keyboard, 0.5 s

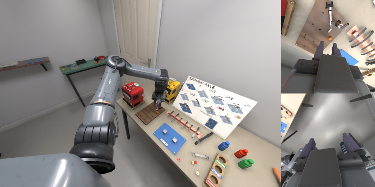R 291 49 -437, 0 100 0, 9 0 -100, 94. L 137 572 542, 0 100 0, 93 0 -35, 30. Base. Head 85 39. Camera 678, 0 63 77, 100 0 0

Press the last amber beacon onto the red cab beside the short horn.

L> d8 f42 s6 q1
